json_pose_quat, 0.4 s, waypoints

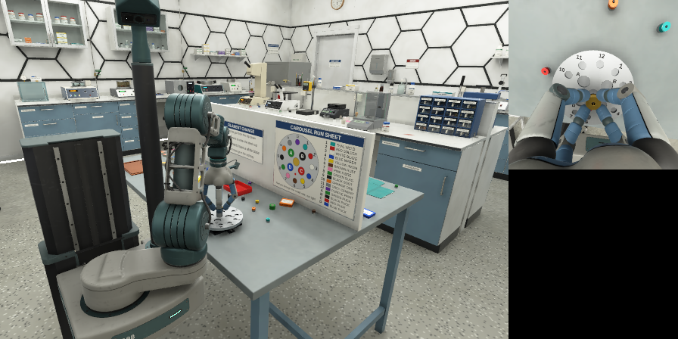R -108 412 922, 1 0 -100, 83 -56 1, 22, tips 0 -20 157, 21 0 157, 0 21 157, -21 0 157. Base. Camera 716 -127 1407, -72 61 -33, 65 76 2
{"arm": {"position": [-0.108, 0.412, 0.922], "rotation": [0.002, 0.882, 0.471, 0.002], "gripper": 0.022, "thumb": [0.000, -0.020, 0.157], "index": [0.021, 0.000, 0.157], "middle": [0.000, 0.021, 0.157], "ring": [-0.021, 0.000, 0.157]}, "base": [0.000, 0.000, 0.000]}

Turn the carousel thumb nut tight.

{"arm": {"position": [-0.108, 0.412, 0.924], "gripper": 0.031, "thumb": [0.000, -0.025, 0.157], "index": [0.025, 0.000, 0.157], "middle": [0.000, 0.025, 0.157], "ring": [-0.025, 0.000, 0.157]}}
